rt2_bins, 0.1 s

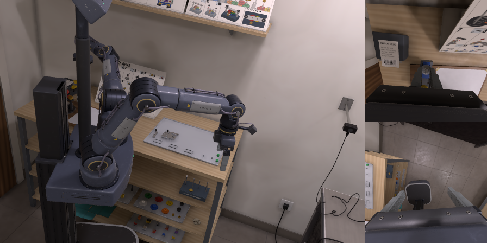R 528 -188 360, 0 0 -100, 0 -100 0, 110. L -216 762 198, 0 0 -100, 93 -38 0, 19. Base. Camera 272 -1218 1136, 7 85 -52, 99 -1 13

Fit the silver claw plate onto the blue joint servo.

0 128 128 128 128 128 128 0 129 128 135 128 128 128 211 128 128 128
